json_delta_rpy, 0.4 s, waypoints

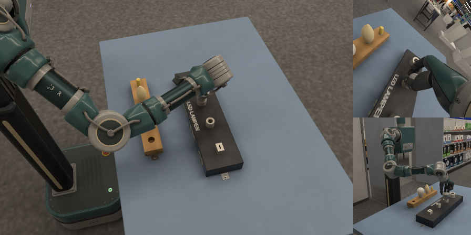R 551 -130 97, -1 0 -100, 0 100 0, 10, tips 31 39 121, 23 60 124, 6 68 126, -10 43 56, -22 41 51. Base. Camera 348 -769 874, 11 58 -81, 97 -22 -2

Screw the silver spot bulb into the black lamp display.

{"arm": {"position": {"x": 9.4, "y": -4.4, "z": 1.3}, "rotation": {"roll": 0.0, "pitch": -0.2, "yaw": 0.0}, "grip": 0.70, "thumb": {"thumb_x": -16.4, "thumb_y": -36.6, "thumb_z": 2.8}, "index": {"index_x": 0.5, "index_y": 26.5, "index_z": 1.0}, "middle": {"middle_x": 0.0, "middle_y": 20.2, "middle_z": -1.7}, "ring": {"ring_x": 0.1, "ring_y": -2.8, "ring_z": 9.5}, "little": {"little_x": 1.0, "little_y": -2.1, "little_z": 5.6}}, "base": {"forward": 0.7, "left": -0.2, "turn_left": 0.0}}
